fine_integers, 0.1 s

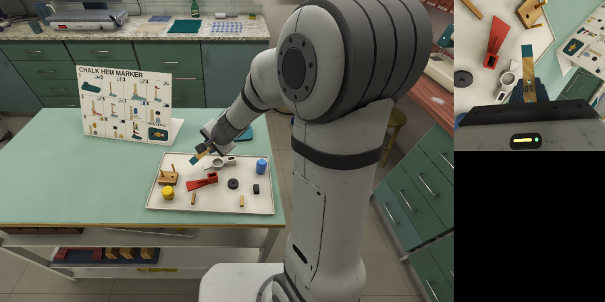R 524 213 125, 40 36 -84, 52 66 54, 23. Base. Camera 3 150 667, 68 0 -73, 0 -100 0
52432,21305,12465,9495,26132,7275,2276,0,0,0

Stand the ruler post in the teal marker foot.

54575,21049,12924,7563,25849,6589,0,4,0,-1
